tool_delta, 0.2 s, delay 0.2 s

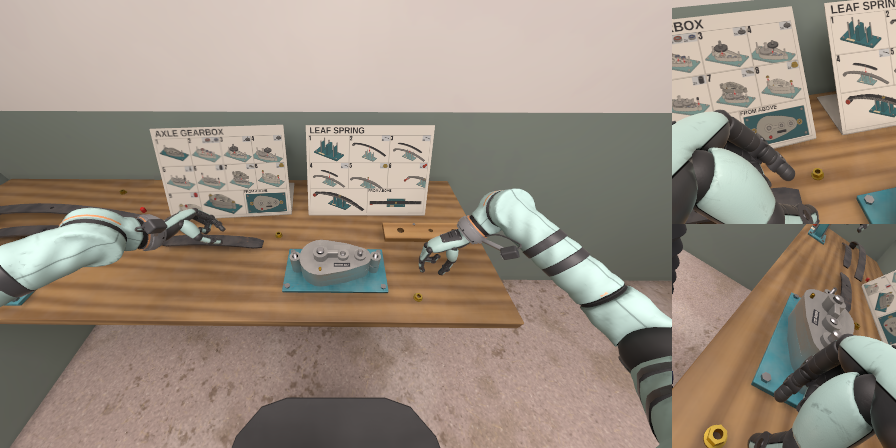R 233 482 304, -5 97 -23, -98 -1 17, 18, tips 12 18 105, 13 61 106, 5 37 62. L -267 397 345, 63 76 11, 17 1 -99, 13, tips 13 -21 105, 13 -58 105, 5 -36 62. Base. Head 0 41. Camera 588, 0 73 69, 100 0 0

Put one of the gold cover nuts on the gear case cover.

R508510525509487452501t500500500i500500500m500500500 L500501500500500500500t500500500i500500500m500500500 B500500500
